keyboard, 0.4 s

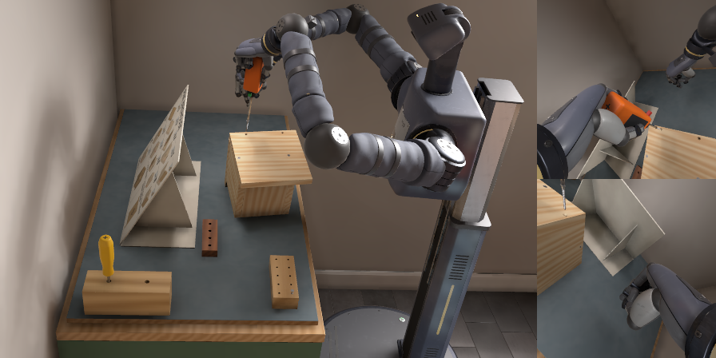R 7 885 1749, 0 100 0, -92 0 -38, 0, tips 21 44 80, 17 48 124, 7 43 74, -10 40 66, -22 39 59. L 10 685 1506, -6 98 19, 77 17 -62, 33, tips 29 -22 124, 21 -73 126, 5 -67 124, -10 -43 56, -22 -42 51. Base. Camera 1093, 4 55 83, 100 -8 0

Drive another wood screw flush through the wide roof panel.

L> d1 f2 w1 x15
